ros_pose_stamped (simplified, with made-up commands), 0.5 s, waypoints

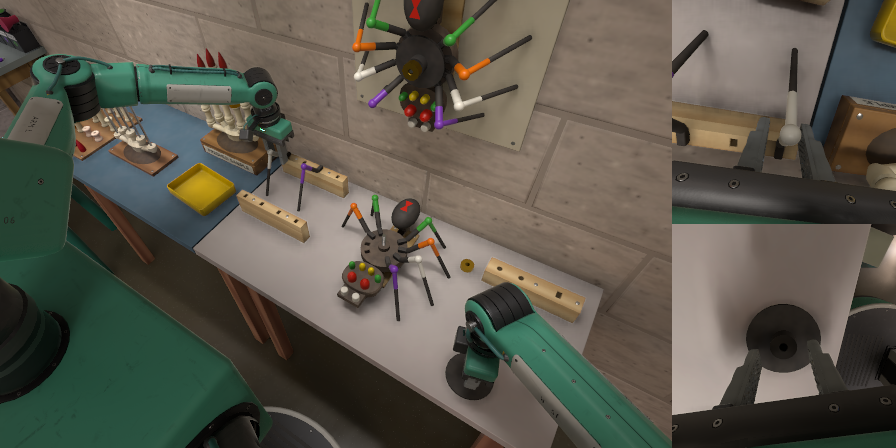R 441 -318 44, 0 0 -100, -97 -25 0, 48. L 681 329 88, 3 1 -100, 1 100 1, 30. Base. Camera 103 -323 801, 50 41 -76, 56 -82 -8
right_pose: {position: {x: 0.4407, y: -0.3183, z: 0.0437}, orientation: {x: -0.790, y: 0.613, z: 0.001, w: 0.001}}
right_gripper: {position: 0.0480}
left_pose: {position: {x: 0.6814, y: 0.3288, z: 0.0879}, orientation: {x: 0.005, y: 1.000, z: 0.004, w: 0.014}}
left_gripper: {position: 0.0298}
base: {forward: 0.0000, left: 0.0000, turn_left: 0.000}

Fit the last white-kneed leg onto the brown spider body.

right_pose: {position: {x: 0.4406, y: -0.3182, z: 0.0438}, orientation: {x: -0.790, y: 0.613, z: 0.001, w: 0.001}}
left_pose: {position: {x: 0.6794, y: 0.3299, z: 0.0879}, orientation: {x: 0.005, y: 1.000, z: 0.003, w: 0.016}}
left_gripper: {position: 0.0000}
base: {forward: 0.0000, left: 0.0001, turn_left: 0.000}
